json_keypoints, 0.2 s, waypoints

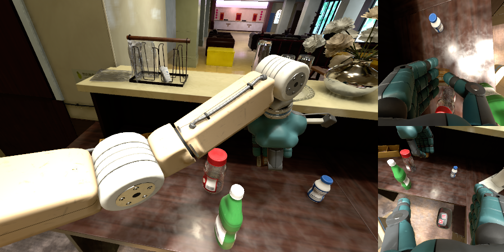R 590 -307 1047, 56 51 -66, 71 -71 6, 156, tips 0 -96 181, 43 93 184, 14 93 184, -14 93 184, -43 93 184. L 766 12 970, 34 -11 -94, -85 -47 -25, 11, tips 0 20 179, 43 -17 183, 14 -17 183, -14 -17 183, -43 -17 183. Camera 320 -49 1317, 62 55 -56, 68 -73 3
{"right": {"points": [522.4, -367.4, 1126.1, 527.6, -244.5, 1042.1, 652.1, -369.1, 1052.8], "thumb": [0.0, -95.8, 180.6], "index": [42.7, 92.9, 183.7], "middle": [14.2, 92.9, 183.7], "ring": [-14.2, 92.9, 183.7], "little": [-42.7, 92.9, 183.7]}, "left": {"points": [726.2, 25.0, 1082.6, 753.4, 4.5, 966.5, 779.5, 19.0, 974.2], "thumb": [0.0, 19.8, 179.3], "index": [42.7, -16.9, 183.1], "middle": [14.2, -16.9, 183.1], "ring": [-14.2, -16.9, 183.1], "little": [-42.7, -16.9, 183.1]}}

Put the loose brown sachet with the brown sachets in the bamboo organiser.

{"right": {"points": [522.8, -366.9, 1148.4, 527.9, -244.1, 1064.3, 652.4, -368.6, 1074.9]}, "left": {"points": [726.8, 24.9, 1105.2, 754.9, 4.7, 989.3, 779.6, 18.4, 996.6], "thumb": [0.0, 19.7, 179.0], "index": [42.7, -15.7, 182.6], "middle": [14.2, -15.7, 182.6], "ring": [-14.2, -15.7, 182.6], "little": [-42.7, -15.7, 182.6]}}
